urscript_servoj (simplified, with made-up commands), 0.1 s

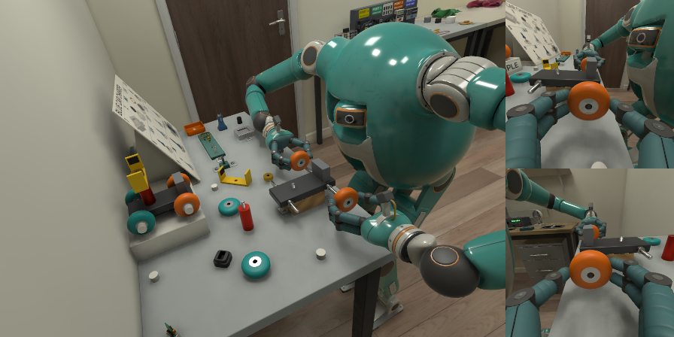R joints 49 68 -53 136 128 -16 18, 313 5 55, 0 99 -15, 100 0 0, 52, tips 0 -35 145, 12 35 147, -12 35 146. L joints 0 85 0 116 163 -63 -16, 318 232 59, -4 -98 -17, -100 4 0, 52, tips 0 34 145, 12 -35 147, -12 -35 147. Torso joints 412. Base. Camera 635 615 489, -24 -80 -54, -91 38 -16
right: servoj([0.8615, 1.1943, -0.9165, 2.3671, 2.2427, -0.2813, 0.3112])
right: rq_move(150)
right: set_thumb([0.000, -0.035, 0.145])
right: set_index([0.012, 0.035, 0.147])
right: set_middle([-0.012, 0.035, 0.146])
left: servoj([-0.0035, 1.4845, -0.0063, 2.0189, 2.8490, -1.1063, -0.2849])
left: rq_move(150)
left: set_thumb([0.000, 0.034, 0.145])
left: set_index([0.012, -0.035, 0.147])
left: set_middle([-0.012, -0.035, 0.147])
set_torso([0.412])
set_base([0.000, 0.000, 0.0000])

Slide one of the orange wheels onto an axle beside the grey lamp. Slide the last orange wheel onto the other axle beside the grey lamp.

right: servoj([0.8594, 1.1924, -0.9161, 2.3648, 2.2436, -0.2839, 0.3094])
right: rq_move(179)
right: set_thumb([0.000, -0.017, 0.141])
right: set_index([0.012, 0.020, 0.144])
right: set_middle([-0.012, 0.021, 0.144])
left: servoj([-0.0609, 1.4260, 0.0387, 2.0395, 2.8266, -1.0929, -0.2795])
left: rq_move(179)
left: set_thumb([0.000, 0.016, 0.141])
left: set_index([0.012, -0.020, 0.144])
left: set_middle([-0.012, -0.020, 0.144])
set_base([0.000, 0.000, -0.0001])
